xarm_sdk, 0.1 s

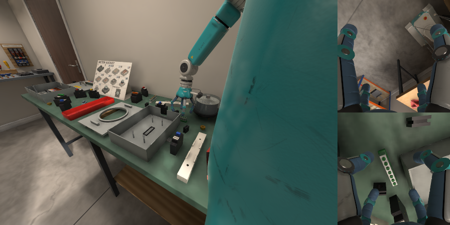R 324 -576 73, 2 15 -99, 89 45 9, 80, tips 0 -47 123, 46 0 123, 0 47 122, -46 0 123. L 492 219 447, 0 0 -100, 0 -100 0, 126, tips 0 73 123, 73 0 123, 0 -73 123, -73 0 123. Base. Head -60 30. Camera 120 -77 366, 43 -75 -50, -87 -50 0
right.set_servo_cartesian([324.2, -575.6, 72.6, 174.9, -7.0, 117.6])
right.set_gripper_position(538)
right.move_thumb(0.0, -46.6, 123.3)
right.move_index(46.2, 0.0, 123.4)
right.move_middle(0.0, 46.6, 122.3)
right.move_ring(-46.2, 0.0, 123.4)
left.set_servo_cartesian([492.1, 218.7, 447.4, 179.9, 0.0, 0.0])
left.set_gripper_position(850)
left.move_thumb(0.0, 72.7, 123.1)
left.move_index(72.8, 0.0, 123.1)
left.move_middle(0.0, -72.8, 123.1)
left.move_ring(-72.8, 0.0, 123.1)
base.move(0.0, 0.0, 0.0)
head.move(-60.0, 30.0)

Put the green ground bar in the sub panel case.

right.set_servo_cartesian([323.3, -575.3, 68.3, 175.8, -7.2, 117.6])
right.set_gripper_position(539)
right.move_index(46.6, 0.0, 123.4)
right.move_middle(0.0, 46.6, 123.4)
right.move_ring(-46.6, 0.0, 123.4)
left.set_servo_cartesian([493.1, 217.6, 447.1, 180.0, 0.1, 0.0])
base.move(0.1, 0.0, 0.0)
head.move(-59.9, 29.9)
